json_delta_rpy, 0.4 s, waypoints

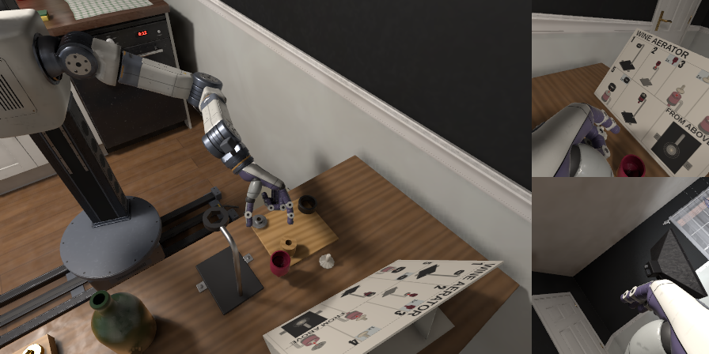R 469 90 611, 35 94 5, 84 -33 43, 96, tips 15 -12 123, 21 106 124, 4 106 125, -13 107 122, -28 104 102. L 583 598 185, 73 -16 -66, -21 -98 1, 55, tips 15 1 125, 15 -94 125, 6 -44 74, -10 -40 66, -21 -39 60. Camera 962 463 780, -64 21 -74, 29 96 2

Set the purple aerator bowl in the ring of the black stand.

{"right": {"position": {"x": 0.1, "y": 0.2, "z": 0.0}, "rotation": {"roll": 0.0, "pitch": 0.0, "yaw": -0.1}}, "left": {"position": {"x": 23.0, "y": 7.5, "z": -45.4}, "rotation": {"roll": 1.8, "pitch": 3.4, "yaw": -1.2}, "thumb": {"thumb_x": 0.1, "thumb_y": -0.5, "thumb_z": -0.1}, "index": {"index_x": 0.0, "index_y": -0.2, "index_z": 0.0}, "middle": {"middle_x": 0.0, "middle_y": 0.0, "middle_z": 0.1}, "ring": {"ring_x": 0.0, "ring_y": 0.0, "ring_z": 0.1}, "little": {"little_x": 0.2, "little_y": 0.0, "little_z": 0.1}}}
